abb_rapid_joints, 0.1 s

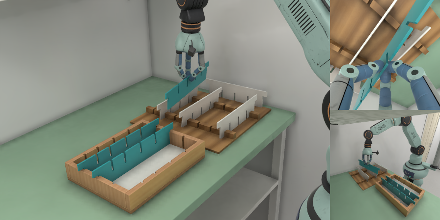R joints 19 29 82 6 56 -32, 540 -177 140, 8 1 -100, 98 19 8, 0, tips 0 -10 146, 5 3 146, -5 4 145. Torso joints 269. Base. Camera -201 767 599, 60 -67 -43, -76 -65 -5
MoveAbsJ [18.9,29.5,82.3,5.5,56.5,-32.2], vmax, fine, tool0;
g_MoveTo 0.0;
Set_thumb [0.0,-10.2,145.9];
Set_index [4.9,3.5,145.5];
Set_middle [-4.7,3.5,145.2];
Set_torso [268.7];
Set_base [0.0,0.0,0.0];

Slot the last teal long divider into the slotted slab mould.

MoveAbsJ [17.1,27.0,84.9,5.6,57.0,-42.5], vmax, fine, tool0;
g_MoveTo 36.1;
Set_thumb [0.0,17.7,126.6];
Set_index [-25.6,-15.2,115.2];
Set_middle [27.0,-15.2,114.8];
Set_base [-0.1,0.1,0.0];
